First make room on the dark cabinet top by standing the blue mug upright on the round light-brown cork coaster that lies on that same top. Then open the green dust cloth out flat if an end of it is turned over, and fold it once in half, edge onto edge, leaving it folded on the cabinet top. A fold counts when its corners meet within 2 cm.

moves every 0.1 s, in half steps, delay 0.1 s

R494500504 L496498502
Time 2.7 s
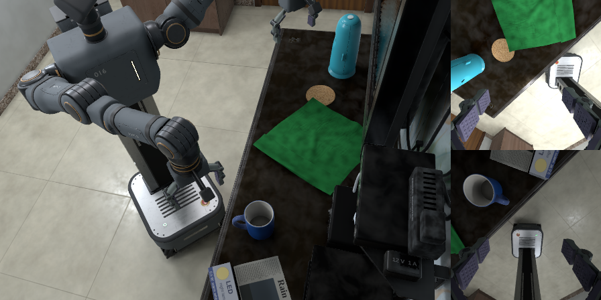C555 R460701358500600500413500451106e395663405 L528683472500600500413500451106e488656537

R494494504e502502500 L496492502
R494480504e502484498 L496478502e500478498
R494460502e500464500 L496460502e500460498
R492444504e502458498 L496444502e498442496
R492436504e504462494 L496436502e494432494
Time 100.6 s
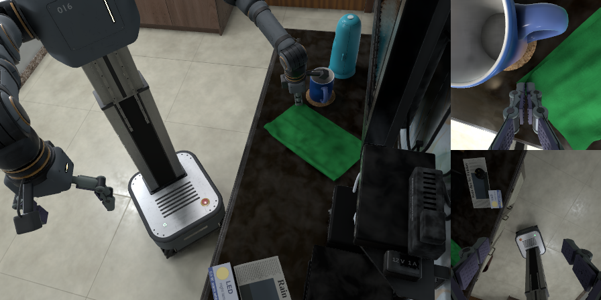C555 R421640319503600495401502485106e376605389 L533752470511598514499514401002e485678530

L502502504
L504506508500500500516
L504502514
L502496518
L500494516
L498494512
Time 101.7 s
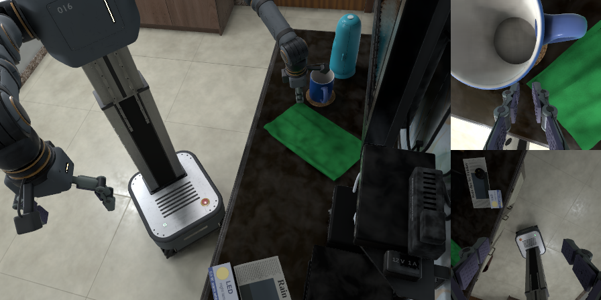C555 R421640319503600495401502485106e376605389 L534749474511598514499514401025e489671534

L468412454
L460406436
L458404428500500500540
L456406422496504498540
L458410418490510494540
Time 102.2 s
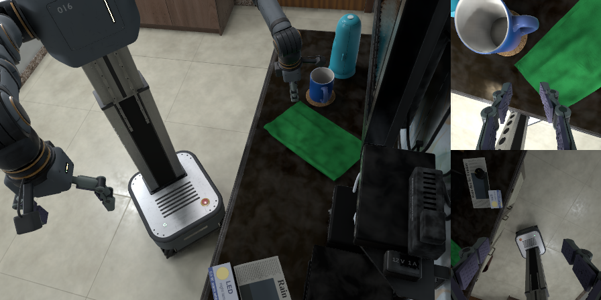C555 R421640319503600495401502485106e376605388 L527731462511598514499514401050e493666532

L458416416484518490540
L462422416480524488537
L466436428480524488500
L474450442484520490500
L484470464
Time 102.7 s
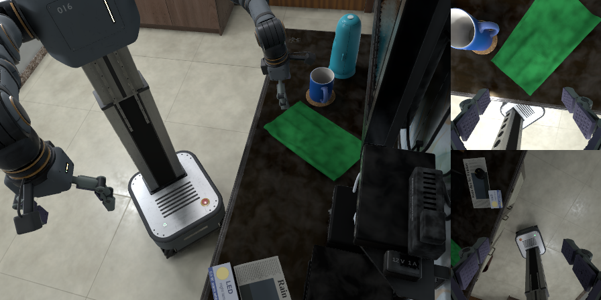C555 R421640319503600495401502485106e376604389 L520715445519598500486503401106e491674524

L492484484494506496500
hold
hold
L496498504500500500500
hold
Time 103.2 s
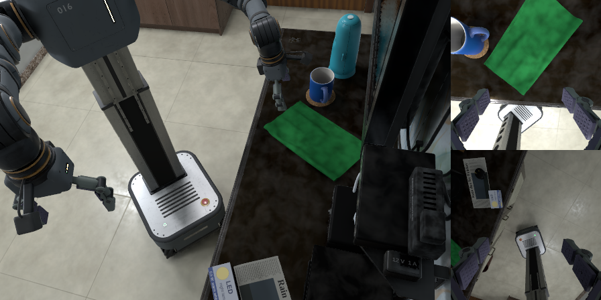C555 R421640319503600495401502485106e376604389 L518712442521598496482500402106e491677521

hold
hold
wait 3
L496498504
hold
L496498502
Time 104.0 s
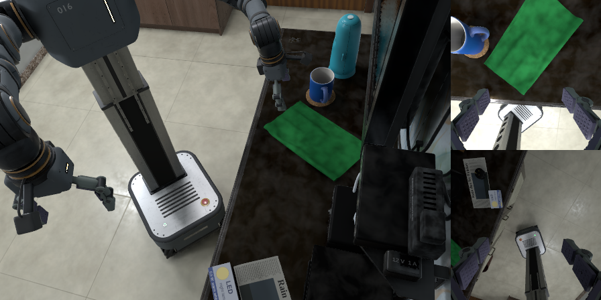C555 R421640319503600495401502485106e376605389 L518712442521598496482500402106e490677521

hold
hold
hold
hold
hold
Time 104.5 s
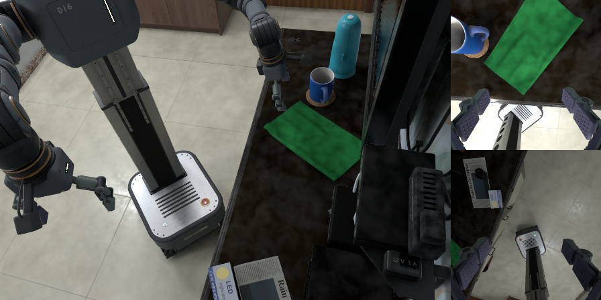C555 R421640319503600495401502485106e376605389 L518712442521598496482500402106e490677521

hold
hold
hold
hold
hold
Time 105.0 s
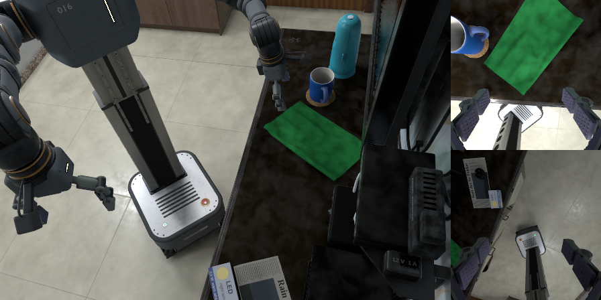C555 R421640319503600495401502485106e376605389 L518712442521598496482500402106e490677521

done
